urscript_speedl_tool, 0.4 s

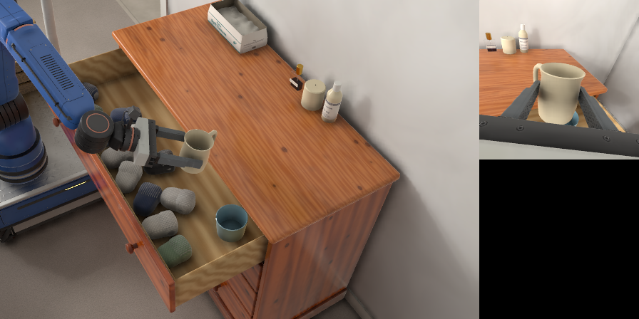R -37 1129 1015, 93 34 12, 13 0 -99, 77. Camera 1427, 5 75 66, 100 -7 0

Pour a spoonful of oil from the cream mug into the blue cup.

speedl(in_tool([-0.071, 0.141, -0.015, 0.16, -0.40, -0.07]), a=5)
rq_move(121)
